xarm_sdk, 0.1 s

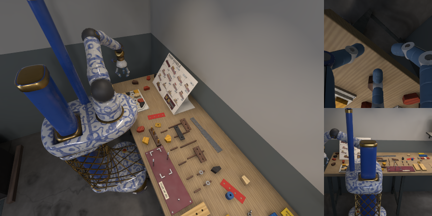R 267 519 59, 0 1 -100, 98 20 0, 48, tips 0 -32 147, 28 16 147, -28 16 147. Base. Camera 68 -625 842, 32 60 -74, 90 -43 4
arm.set_servo_cartesian([266.5, 518.7, 59.1, 180.0, -0.3, 101.6])
arm.set_gripper_position(287)
arm.move_thumb(0.0, -32.3, 146.7)
arm.move_index(27.6, 15.8, 146.8)
arm.move_middle(-27.7, 15.6, 146.7)
base.move(0.0, 0.0, 0.0)

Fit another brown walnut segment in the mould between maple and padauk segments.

arm.set_servo_cartesian([266.3, 518.5, 59.3, 180.0, -0.4, 101.6])
arm.set_gripper_position(290)
arm.move_thumb(0.0, -32.5, 146.8)
arm.move_index(28.0, 15.6, 146.6)
arm.move_middle(-28.1, 15.7, 146.8)
base.move(7.9, 38.1, 0.0)
